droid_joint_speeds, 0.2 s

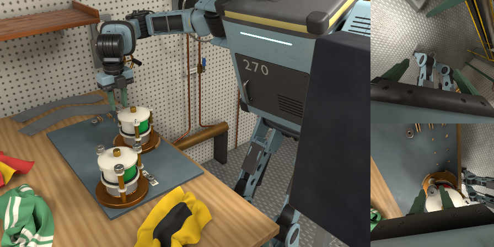R joints 82 72 -61 116 82 -95 137, 420 -379 947, 0 0 -100, -99 10 0, 34. L joints -25 8 3 136 -156 84 -155, 153 222 708, 8 -29 -95, 37 -88 30, 110. Torso joints 449. Base. Camera 976 542 1487, -59 -63 -51, -72 69 -3

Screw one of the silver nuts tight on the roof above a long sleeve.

[0.00, 0.00, 0.00, 0.00, 0.00, 0.00, 0.00, 0.69, 0.00, 0.00, 0.00, 0.00, 0.00, 0.00, 0.00, 0.00, 0.000, 0.000, 0.000, 0.00]
